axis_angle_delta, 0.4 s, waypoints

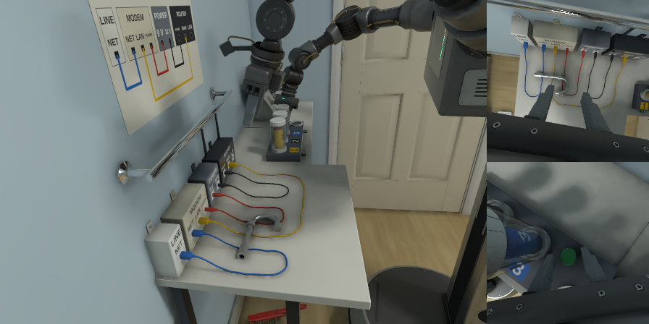R 647 -331 58, 20 31 -93, 84 -54 0, 44. L 516 301 312, 32 3 -95, 9 -100 0, 46. Camera 258 899 528, 39 -80 -45, -92 -39 -10

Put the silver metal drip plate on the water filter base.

right position: -1.1 -3.7 2.6; rotation: -0.01 0.01 -1.00 29.3; gripper: 4.1
left position: 0.0 0.0 0.0
